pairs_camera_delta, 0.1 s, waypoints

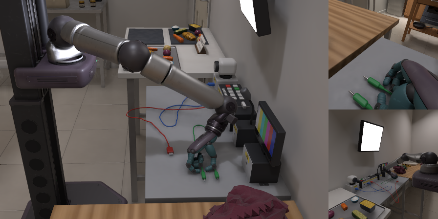R 126 209 1139, 12 99 0, -97 11 -23, 7, tips 18 31 106, 18 63 108, 7 44 74, -10 40 66, -21 39 60. Base. Camera 1518, 1 -88 -47

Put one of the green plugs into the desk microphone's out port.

position x=-1 y=+2 z=+0 rotation rx=+0.1 ry=+0.0 rz=+0.1 grip=-7 thumb thumb_x=-1 thumb_y=+5 thumb_z=+0 index index_x=+0 index_y=-5 index_z=+0 middle middle_x=+0 middle_y=-1 middle_z=+0 ring ring_x=+0 ring_y=-1 ring_z=-1 little little_x=+1 little_y=+0 little_z=-1 | base forward=+0 left=+0 turn_left=+0.0
